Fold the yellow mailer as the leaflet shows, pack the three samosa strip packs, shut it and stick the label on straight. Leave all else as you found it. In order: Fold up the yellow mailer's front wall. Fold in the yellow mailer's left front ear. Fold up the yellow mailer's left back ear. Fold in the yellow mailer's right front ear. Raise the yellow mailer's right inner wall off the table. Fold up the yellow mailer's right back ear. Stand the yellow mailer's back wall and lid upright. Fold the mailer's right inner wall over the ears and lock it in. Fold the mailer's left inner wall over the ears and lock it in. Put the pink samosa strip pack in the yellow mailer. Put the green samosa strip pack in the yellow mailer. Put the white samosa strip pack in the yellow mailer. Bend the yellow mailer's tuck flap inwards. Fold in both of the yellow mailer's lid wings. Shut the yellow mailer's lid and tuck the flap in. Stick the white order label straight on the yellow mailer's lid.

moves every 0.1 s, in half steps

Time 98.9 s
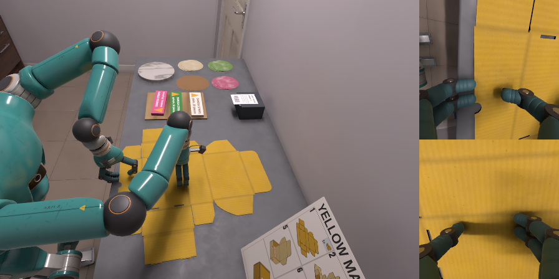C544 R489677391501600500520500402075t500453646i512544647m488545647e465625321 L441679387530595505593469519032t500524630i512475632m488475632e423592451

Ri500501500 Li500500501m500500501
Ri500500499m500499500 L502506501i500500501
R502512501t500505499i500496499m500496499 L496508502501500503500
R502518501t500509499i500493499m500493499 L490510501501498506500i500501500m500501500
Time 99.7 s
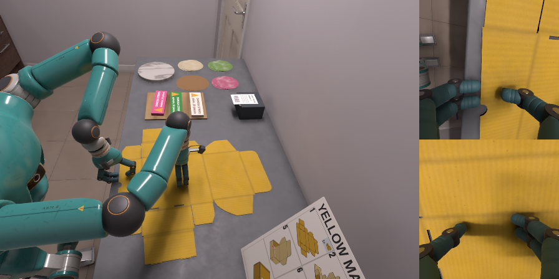C544 R489678391501600500520500402069t500457645i512540646m488547646e465625321 L439681387527596506594472520026t500524630i512481629m488481629e424593451

Rt500500501i500502501m500496501 Li500493504
R502532497t500499500i500503500 Li500492504m500492504
Rt500498500m500496501 Lm500491504
Rm500497501 L509516504501500496500i500491505m500490505
R501534498i500504501 L517514507502500494500i500490505m500490505
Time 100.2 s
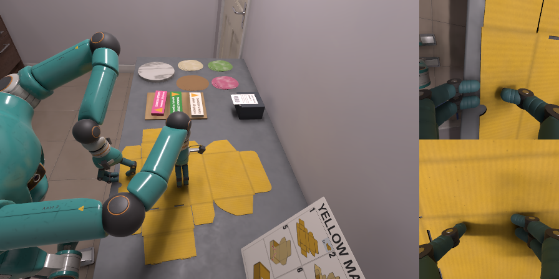C544 R489678391501600501520500402070t500457645i512540646m488547646e465625321 L440681387527596506594472520027t500524630i512480629m488480629e423593452

R503536499 L522514507503500492500i500491505m500490505
Rt500498501 L522514507503500488500i500492505
L517512507505500482500
L516506506506498477500i500496504e504488476
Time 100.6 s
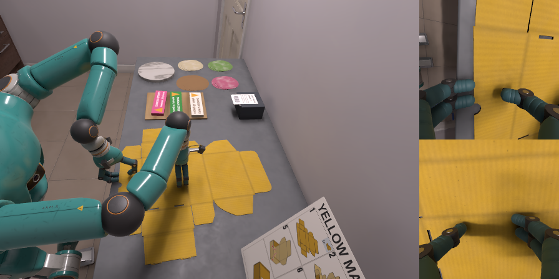C544 R489678392502600500520500402070t500457645i512541646m488547646e465625321 L442679387534594507592465519034t500524630i512473630m488473630e423592451

L513498506506498473500i500498504m500497504
L513490506507500468500i500500503m500499503
L514480507507500471500i500503502m500502502
L519472508506500473500i500506500m500505500
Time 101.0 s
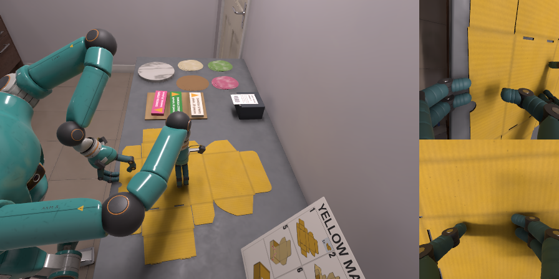C544 R489678392502600501520500402070t500457645i512541646m488547646e465625321 L442676388551585511584448517040t500524630i512467635m488467635e423588445

L524466507504500479500i500509498m500509499
L533464505i500512497m500512497e483476503
R504504501500500500500 L504504501499500502500i500514496m500514496
L497520501499500502500i500516495m500516495
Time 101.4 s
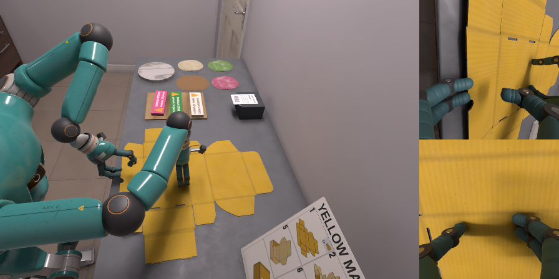C544 R490677392502600500520500402072t500456645i512543647m488546646e465625322 L444671388556582511580442516034t500524630i512474633m488471634e421585445

Li500504497m500509496
Ri500501500 Li500499499m500501499
Li500497500m500497500
hold
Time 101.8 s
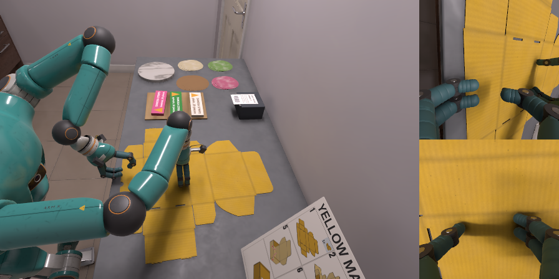C544 R490677392502600500520500402073t500455646i512544647m488545646e465625321 L444673388557582511580442516028t500524630i512478630m488479630e422586444

R500508500 L498502499499500504500
R500510500 L494506498498500511500
R500512500 L491512499497500519500
R500516500 L487520498494502530500
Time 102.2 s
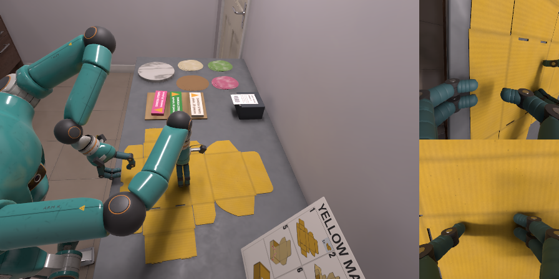C544 R490677392502600501520500402073t500455646i512544647m488545646e465625321 L442674388550586510585449516029t500524630i512478630m488477630e422587446

R500518500 L491526499493502532500
R500522500 L497528501494500527500
R500524500 L502528501496500521500
R500528500 L506524502497500515500
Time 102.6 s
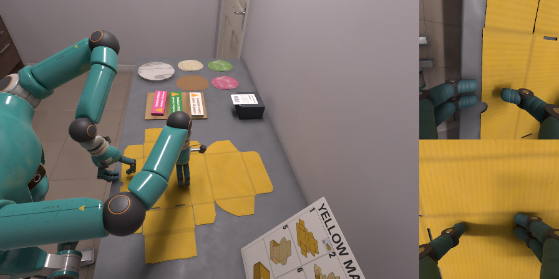C544 R490678392502600501520500402073t500455645i512545647m488546646e465625321 L440680388531595506593468518029t500524630i512478630m488478630e423592452

L506516502499500509500
R501528498 L506514502i500498502
Lm500498503
Li500497503m500497503
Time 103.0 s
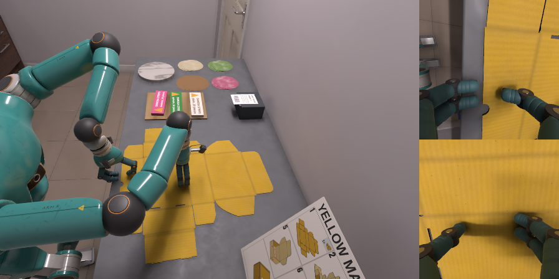C544 R490678392503600501520500402073t500456645i512545646m488546646e465625322 L440681388527596505595473517028t500524630i512479629m488479629e423593453

hold
L512512503m500497504
R498528499 L520510506502498494500i500496504m500496504
L524510507502498489500m500496504
R497530498 L522510507503500488500m500497504e503496492
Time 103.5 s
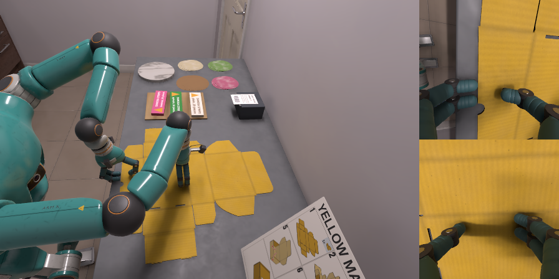C544 R490678392503600501520500402073t500456645i512545646m488546646e465625321 L442680388529596505594470518031t500524630i512477630m488476630e423593453

L517508507504500483500i500497503e502490487
L513502506506500477500i500499503m500499503
L513494506506498473500
L512488508507498468500i500502501m500502501
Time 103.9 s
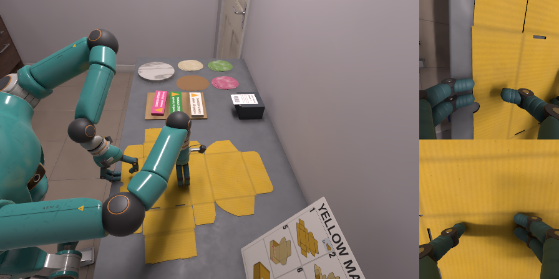C544 R490678392503600501520500402073t500455645i512544646m488546646e465625321 L443678388539592507590460517034t500524630i512473633m488473633e423590450

L513478506507500468500i500505500m500505500
L517470507507500471500i500507498m500507498
L524464507504500479500i500510497m500510497
L533462505502500487500i500511496m500511496e484476502
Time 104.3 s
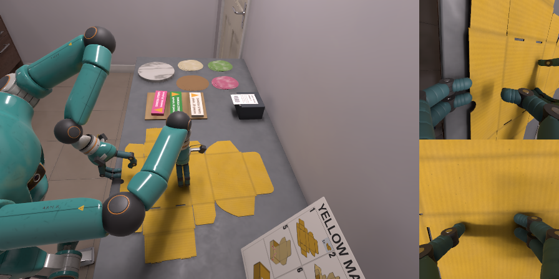C544 R490678392503600501520500402073t500455645i512544646m488546646e465625321 L444672389556582511581443515038t500524630i512469634m488469634e422586447

L544464506500498493500i500513496m500513496
L553466507497498501500i500503498m500518495
L557478509499500509500i500498500m500510497
L557482512498500511500i500497500m500499500
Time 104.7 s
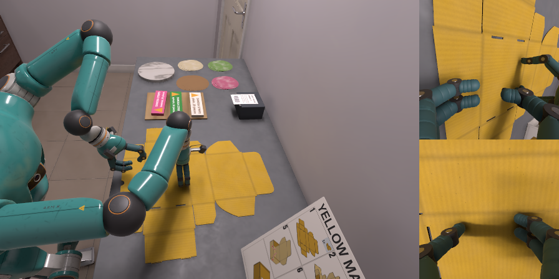C544 R490678392503600501520500402073t500455645i512545646m488546646e465625321 L452665390556583510581443515027t500524630i512480630m488481630e419584452

L559490516497500512500m500496501e493508524
L558498524498500513500e494510523
L549506535498500511500e495514526
L539516543m500499500
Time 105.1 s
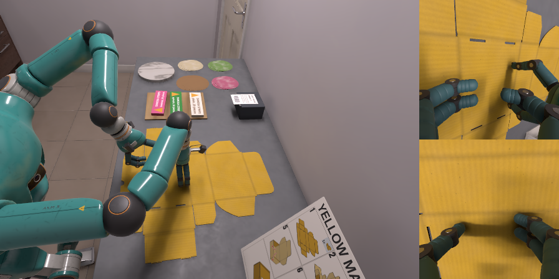C544 R490678392503600501520500402073t500455645i512544646m488546646e465625321 L464664395547588509586452516029t500524630i512477630m488478630e417586457

L534526547
L529534546500500500500
L523532537
L518528527
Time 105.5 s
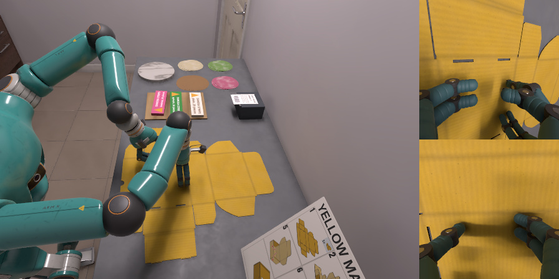C544 R490678392503600501520500402073t500455645i512545646m488546646e465625321 L471670405546588509587453516030t500524630i512477630m488477630e416591464

L513518516
hold
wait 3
L503502499
hold
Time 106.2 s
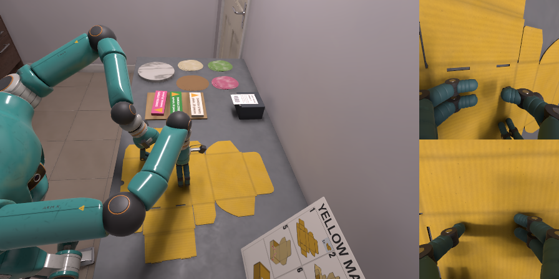C544 R490678392503600501520500402073t500455645i512545646m488546646e465625321 L473672408546588509587453516030t500524630i512477630m488477630e417593465

hold
L490504493499500502500
L474504485498500506500
L450504471498500511500e503488485
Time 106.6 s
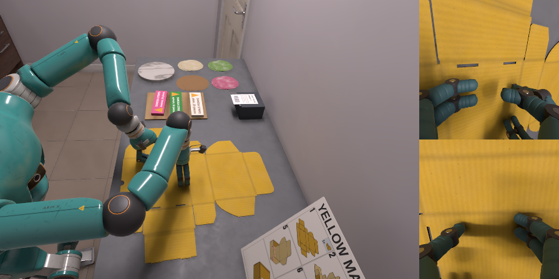C544 R490678392503600501520500402073t500455645i512545646m488546646e465625321 L468673405544590508588456517030t500524630i512477630m488477630e417593465

L428506460498500513500e506484477
L414508452499500516500e509486472
L409508449498500518500e511488469
L411510450498500518500e513490466
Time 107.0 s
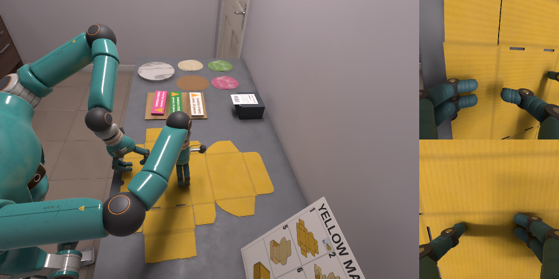C544 R490678392503600501520500402073t500455645i512545646m488546646e465625321 L449674394533594506593466517030t500524630i512477630m488477630e419590459

L422514458497500515500e515496467
L457520474498502511500e513506480
L491528492e512516489
L506532499
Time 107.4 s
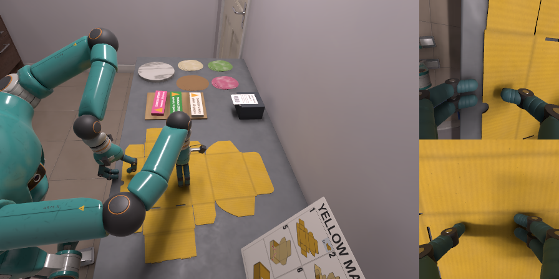C544 R490678392503600501520500402073t500455645i512545646m488546646e465625321 L440679389528596505595472517030t500524630i512477630m488477630e422590454

L509526501
L508516503
Li500498502m500498502
Lm500498503
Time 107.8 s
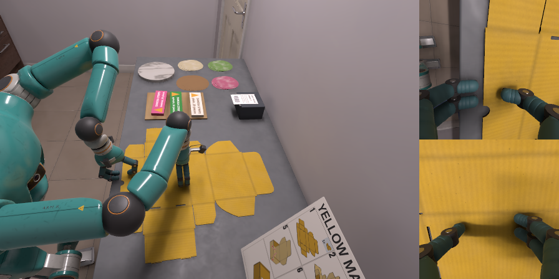C544 R490678392503600501520500402073t500455645i512545646m488546646e465625321 L441681389527596505595473517029t500524630i512478629m488479628e422592454

L508512503i500498503m500497503
L509512504i500497504m500497504
L517512504501498496500
R494530498 L526512505502498494500i500497504m500497504
L529512507503500492500i500497504m500497504
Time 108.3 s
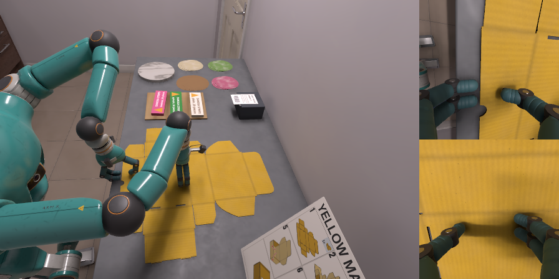C544 R490678392503600501520500402073t500455645i512545646m488546646e465625321 L442680389528596505594472517030t500524630i512477630m488477630e422592454

R494530498 L526512508502500489500
L522508507504498483500
L519504508506498477500
L517498507504500472500i500502502m500502502
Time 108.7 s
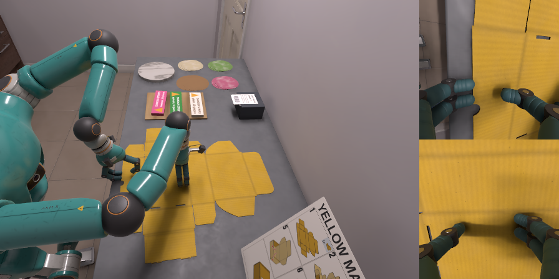C544 R489678392503600501520500402073t500455645i512545646m488545645e465625321 L444679389536593506591463516035t500524630i512472632m488472632e422591452

L516490506507500468500i500504502m500504502e501480477
L519480508507498468500i500506500m500506500e497476472
L522470507506498470500i500509499m500509499
L526464505503500478500i500511497m500511497
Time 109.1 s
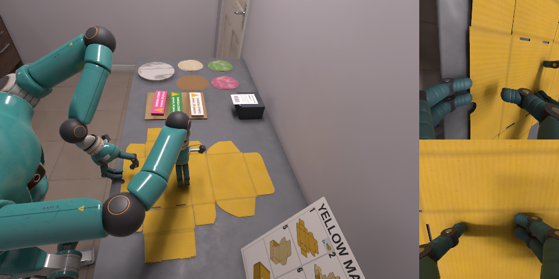C544 R490678392503600501520500402073t500455645i512545646m488545645e465625321 L445674390554584510583446515038t500524630i512469634m488469634e422586448

L534464506503500485500i500512496m500512496
L546464507502500494500i500513496m500513496
L553466507499498504500i500512496m500512496
L564472509497498508500i500510497m500510497e485494526
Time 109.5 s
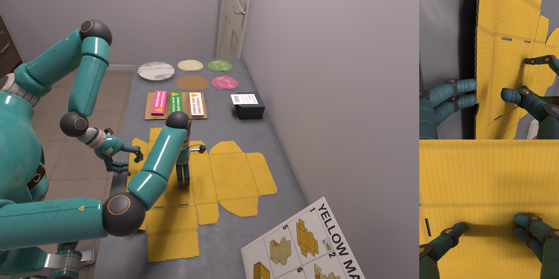C544 R490678392503600501520500402074t500455645i512545646m488546645e465625321 L450667390557582510581443514031t500524630i512476631m488476631e418583451

L572482512498500511500i500506498e491502525
L570494521497500512500m500503500e496512524
L563500528497500512500i500501500m500501501
L553510540499500509500i500499501m500499501
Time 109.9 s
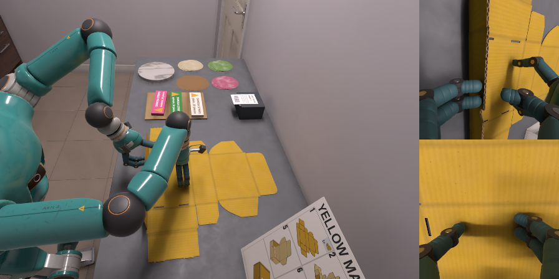C544 R490678392503600501520500402074t500455645i512545646m488546645e465625321 L464663394548587508586452515024t500524630i512483629m488483628e417585456

L543520550i500498501m500498502
L537532553i500495501m500496502
L534536549m500497502
L529534539i500496502m500497502
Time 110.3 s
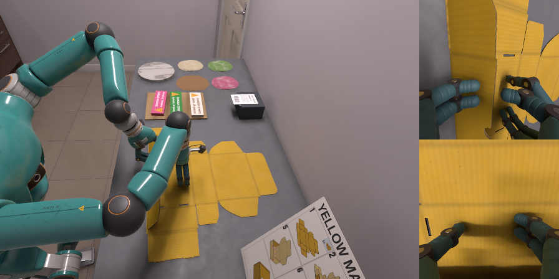C544 R490678392503600501520500402074t500455645i512545646m488546645e465625321 L471669404546588508587453515027t500524630i512479630m488480629e416590463

L523528530i500498501m500497502
L516520520i500498501m500497502
Lm500496503
Li500498503
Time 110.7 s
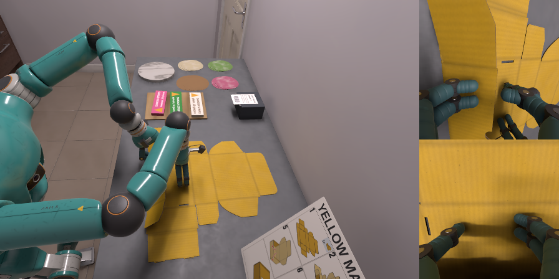C544 R489678392503600501520500402074t500454645i512545646m488545645e465625321 L473671406546588508587453515029t500524630i512478628m488479628e416592465

Lm500496504
hold
Li500497504m500496505
L509512511t500504500i500493504m500492505
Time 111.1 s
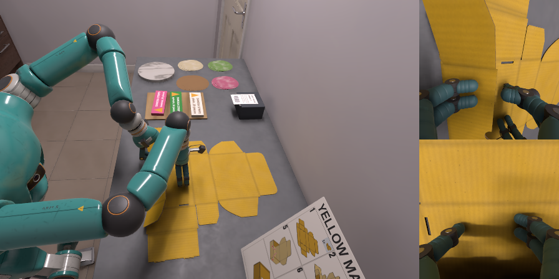C544 R489678392503600501520500402074t500455645i512545646m488545645e465625321 L473671407546588508587453515029t500524630i512478629m488477629e416592465

R497528498 L507502512499500504500t500507501i500488504m500488505
L500492514499504512500t500507500i500487503m500487504
L482490517499514519500t500504500i500489502m500488503e481490518
L463490516499526526500m500492501
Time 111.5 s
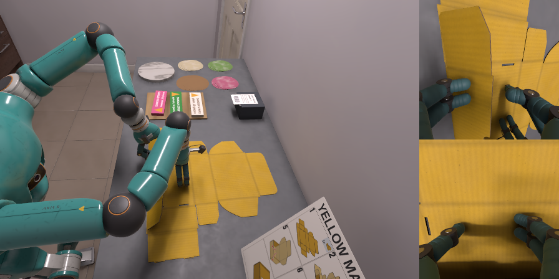C544 R489678392503600501520500402074t500455645i512545646m488545646e465625321 L471669409539592505591461511048t500531630i512466632m488466633e414591468

L451500520500534529500m500498499
L446514527500542529500i500500499m500505498
L453526538502548523500i500502499m500507498
L467530545502550516500i500505498
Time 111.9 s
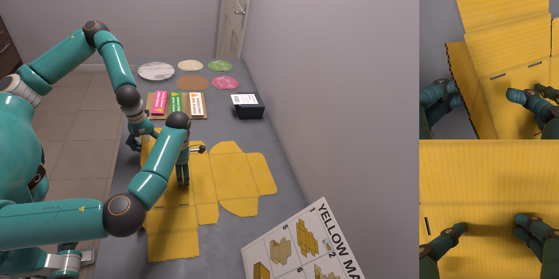C544 R489678392503600501520500402074t500455645i512545646m488545646e465625321 L459672414520598497596480482048t500531630i512464632m488467632e408594476

L484530545502552511500i500505499m500503499e478520533
L503526538502554508500i500504499
L531508518502552504500
L552490498502550501500i500502500
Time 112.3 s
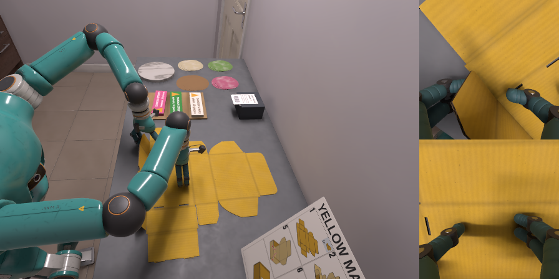C544 R489678392503600501520500402074t500455645i512545646m488546646e465625321 L459676422512599492583486446045t500531630i512469631m488470631e406598481

L555486479500552500500
L551488467497554498500
L542492456495556497500i500502500
L532494449495556497500e531508468
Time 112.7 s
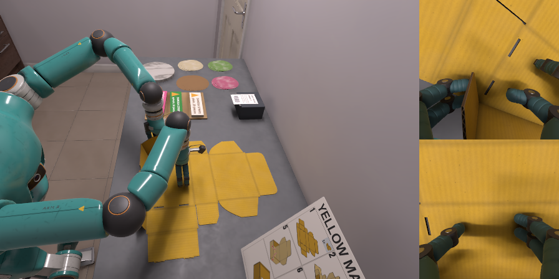C544 R489678392503600501520500402074t500455645i512545646m488546646e465625321 L469673415508599487554484418045t500531630i512469631m488470631e413602475

L517498442492554494500
L503498437489552495500
L489504440491540496500
L482508445494524498500
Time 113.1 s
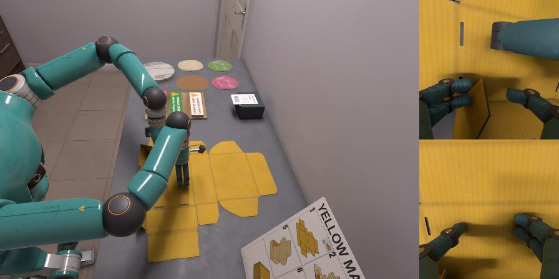C544 R489678392503600501520500402074t500455645i512545646m488546646e465625321 L471672403505598479523478405045t500531630i512470631m488468631e418604470

L481510456m500503500
L485508468m500503499
L491506482500500500500
hold
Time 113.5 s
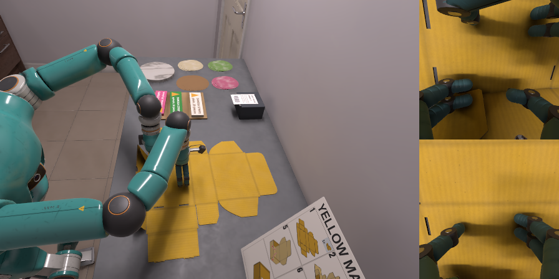C544 R489678392503600501520500402074t500455645i512545646m488546646e465625321 L466674394504597477516476404044t500531630i512470631m488470630e420605467

hold
hold
hold
L509498516498500499500
L515494532
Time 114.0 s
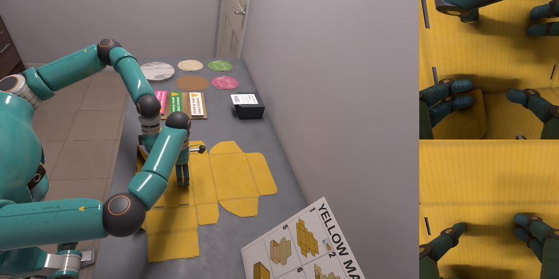C544 R489678392503600501520500402074t500454645i512545646m488545646e465625321 L467674395505597476515476404043t500531630i512470631m488471630e420605468

L524488554501500498500
R497526498 L531484573501500498500m500499501
R501522498 L532484589e471498536
R504514498499502504500 L533486599499500502500e473500533
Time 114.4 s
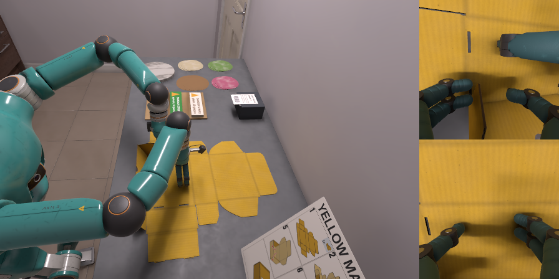C544 R489678392502600501520500402074t500454645i512545646m488545646e465625321 L472670410505597477515476404044t500531630i512470631m488471631e415605475

R508506491499504504500 L544488597496500502500
R511496483501506503500 L558494589494500501500
R507490471 L574504569496500499500
R499486461501502503500t500499500i500501500m500501500 L585514549496500499500
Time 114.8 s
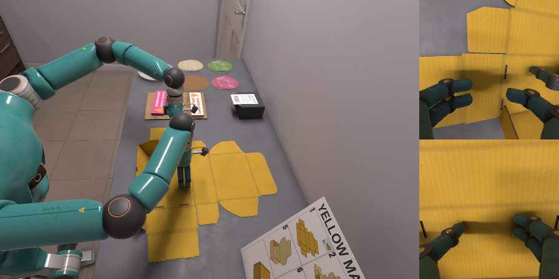C544 R491677388500600500517500401073t500455646i512544647m488544647e465624319 L485669430505596473516473405044t500531630i512470631m488470631e414609477

R494492455499502502500t500499500 L585522530496500499500
R491502453 L583528519497500498500
R489512462 L556534506497500498500
R491518470 L524538497
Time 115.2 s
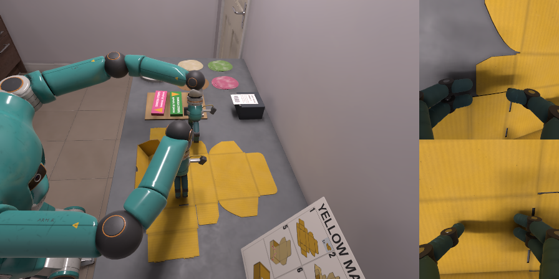C544 R489677379500600500516500401074t500454646i512545647m488545647e465625309 L501675435504595469515469406044t500531630i512470631m488470631e424617466

R495522482 L508536496
R497526491 L503530495
R497528493m500502501 L502520494
Rt500501500m500503501 Li500499500
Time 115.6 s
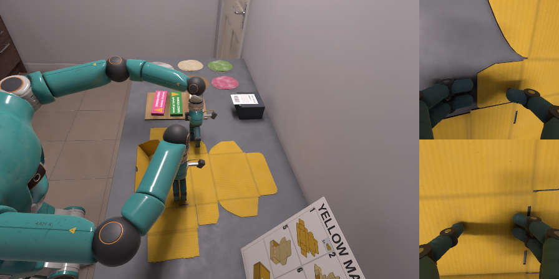C544 R488678377501600500516500401073t500453646i512543646m488543646e465625306 L501680434505595470515469406043t500531630i512471630m488471630e425620465

Ri500503501 Li500498501
Rt500502500m500504502 Lm500498501
hold
Ri500504501m500505502 L502510487i500498502m500498502
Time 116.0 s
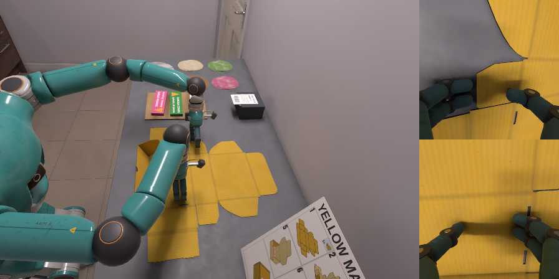C544 R488678377501600500516500401073t500453645i512543646m488543646e465625307 L501680434505595470515470406043t500531630i512471630m488471629e425620465

R497528493501500503500t500502500 L502510479497500501500m500498502
Rt500502500m500506501 L501510477494500501500i500498502m500498502
Ri500505500 L502508479491500499500m500498502
Rt500502500m500507501 L501504481487500498500
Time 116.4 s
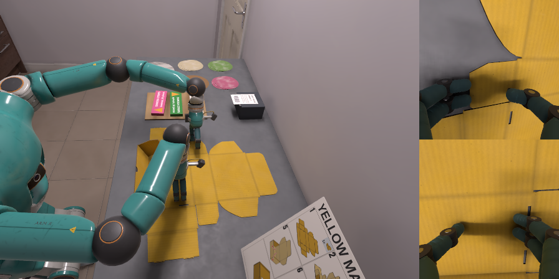C544 R488678377501600500516500401073t500454645i512544647m488543646e465625307 L502679432506595469515468406045t500531630i512469630m488469630e425620465

R499528494 L501500484483500501500
Rt500501501 L502490487479502498500i500502501m500502502
Ri500502501m500505502 L502482487478502497500
L503470485482500498500i500505500m500505500
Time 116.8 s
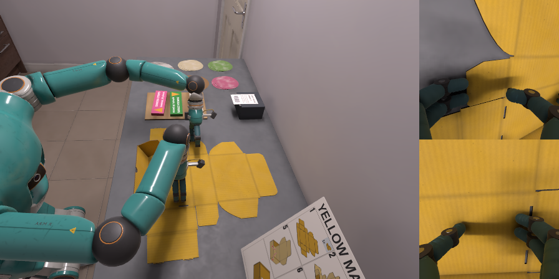C544 R488678377500600500516500401074t500456645i512547646m488546646e465625306 L502677430508590457514456411050t500531630i512465632m488465633e424622467

Rt500499501i500500501 L503462478488500499500i500507499m500507499e497486501
Rt500498501 L504462472i500508498m500508498e501476491
Rt500496500i500498500m500501501 L506468463502500501500i500509498m500509498e507478483
Ri500497500 L508472448508500503500i500509498m500509498e514478468
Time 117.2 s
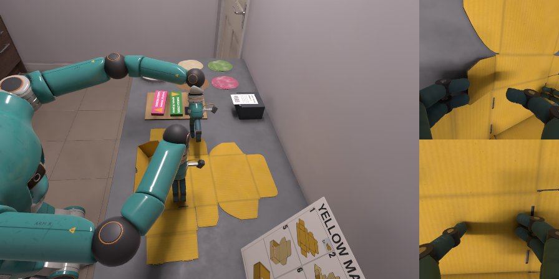C544 R488677377500600500516500401074t500458646i512549647m488548647e465625306 L502668427508589454515454413047t500531630i512467631m488467631e424617466

Rt500495500i500496500m500500501 L509480432512502503500m500509498e525478452
Rt500494501i500495500 L512496421518502505500e527480438
Rm500499501 L513514420523500506500m500503502
Rt500494501i500495500 L513534430523500506500i500496504m500498504
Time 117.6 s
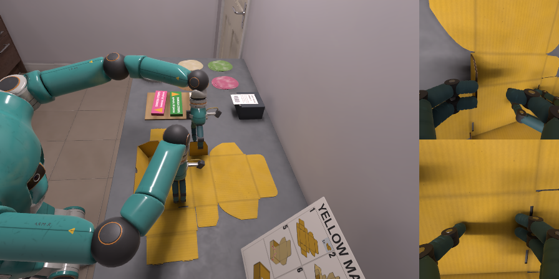C544 R488677376500600500516500401074t500456645i512547647m488547647e465625306 L504663415506593465515464408036t500531630i512478627m488478626e429612453

L512548443521500504500i500493505m500494505
Rt500495500m500500501 L511546452i500493503m500494504
L509544458503500499500i500496501m500495502
Rt500494500 L507546471m500495501
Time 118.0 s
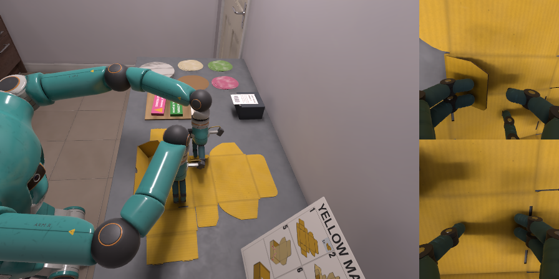C544 R488677376500600500516500401074t500455646i512545647m488545646e465625306 L506673402504597476516476404042t500531630i512471631m488472631e433615441

L506538480i500499499
Ri500496500 L506522492m500497500
L504510498
Li500499500
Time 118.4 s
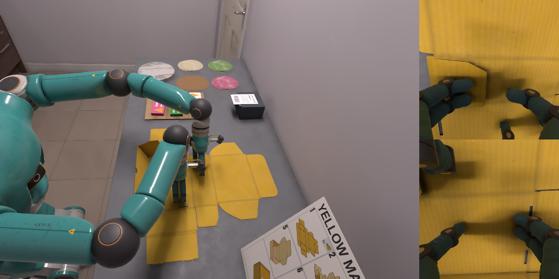C544 R488677376500600500516500401073t500455645i512544646m488546646e465625306 L506678400504597477516476404044t500531630i512471630m488469630e434618439

Rm500500502
Rt500493500m500499502 L503504499t500502500i500496501m500496502
Ri500498500 L503496499t500505506i500486513m500485514
L502484501t500512514i500485517m500484517
R500524500 L499470504t500512514i500486515m500484515
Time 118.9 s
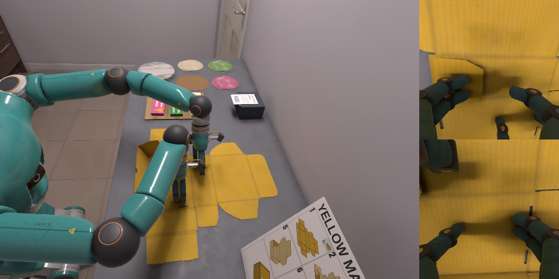C544 R488677376500600500516500401075t500452645i512543646m488546647e465625306 L506675399505597476515476404057t500537636i512463641m488464641e434616439

R499518497i500501500 L498464506501502503500t500509509i500490509m500487509
R494490487502502501500t500497500i500502500 L496448502i500492504m500489505
R489458473503504499500 L488438499502502501500t500502501i500499500m500497501
R479432460508518498500t500503500m500500499 L478440497507502500500t500500499m500504498
